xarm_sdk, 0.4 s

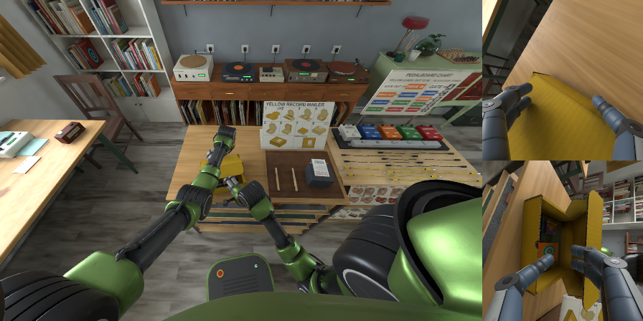R 468 -17 150, 79 37 -49, 46 17 87, 24, tips 0 -22 145, 12 20 147, -12 19 146. L 692 32 88, 9 57 -82, 40 -77 -49, 91, tips 0 54 146, 12 -53 147, -12 -55 146. Base. Head -10 54. Camera 105 -13 833, 58 -10 -81, -17 -99 0
right.set_servo_cartesian([467.6, -17.3, 150.4, 119.4, -2.2, 113.9])
right.set_gripper_position(164)
right.move_thumb(0.0, -21.8, 145.0)
right.move_index(11.5, 20.3, 146.6)
right.move_middle(-11.5, 19.0, 146.2)
left.set_servo_cartesian([692.1, 31.7, 87.7, -149.0, -17.5, 17.3])
left.set_gripper_position(615)
left.move_thumb(0.0, 54.2, 145.7)
left.move_index(11.5, -53.0, 146.6)
left.move_middle(-11.5, -55.3, 146.3)
base.move(0.0, 0.0, 0.0)
head.move(-9.9, 53.9)

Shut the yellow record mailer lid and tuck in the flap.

right.set_servo_cartesian([476.4, -15.4, 153.4, 118.7, 0.1, 113.4])
right.set_gripper_position(173)
right.move_thumb(0.0, -21.6, 145.2)
right.move_index(11.5, 21.1, 147.1)
right.move_middle(-11.5, 21.5, 146.7)
left.set_servo_cartesian([690.9, 31.2, 85.1, -149.5, -17.5, 17.6])
left.set_gripper_position(514)
left.move_thumb(0.0, 54.5, 145.6)
left.move_index(11.5, -53.6, 146.1)
left.move_middle(-11.5, -46.3, 147.3)
